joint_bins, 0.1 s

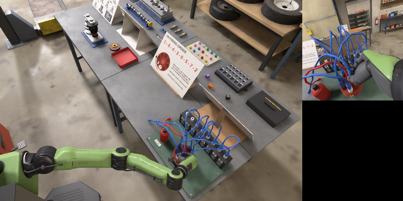R joints 144 104 49 -98 -14, -50 -815 1032, 70 -4 -71, -7 -100 -2, 4, tips 17 33 124, 16 59 125, 7 45 62, -10 43 56. Torso joints 598. Base. Camera -417 -526 2113, 56 -17 -81, -28 -96 0

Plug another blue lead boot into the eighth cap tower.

133 130 126 131 124 0 128 131 126 129 125 126 128 128 128 128 128 128 128 128 128 128
